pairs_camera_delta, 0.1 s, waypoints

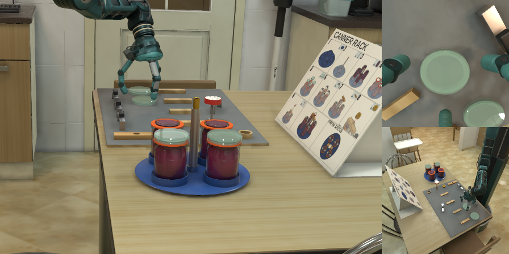R -136 -108 1858, -5 95 30, -53 -28 80, 95, tips 0 -56 152, 48 28 152, -48 28 152. Base. Camera 509, 5 -95 -30

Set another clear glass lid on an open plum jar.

position x=+0 y=+23 z=+7 rotation rx=+0.3 ry=+0.5 rz=+0.1 grip=-29 thumb thumb_x=+0 thumb_y=+16 thumb_z=+0 index index_x=-14 index_y=-8 index_z=+0 middle middle_x=+14 middle_y=-8 middle_z=+0 | base forward=+0 left=+0 turn_left=+0.0
